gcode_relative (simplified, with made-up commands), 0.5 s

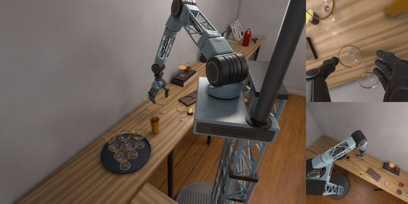R 476 -481 167, -1 1 -100, 76 66 0, 108, tips 0 -66 176, 30 64 178, 0 65 178, -30 64 178. Camera 172 817 1072, 22 -79 -58, -97 -24 -5

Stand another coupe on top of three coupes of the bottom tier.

G91 G1 X-9.8 Y-17.8 Z-7.4 A0.1 B0.0 C-1.2 S107.6
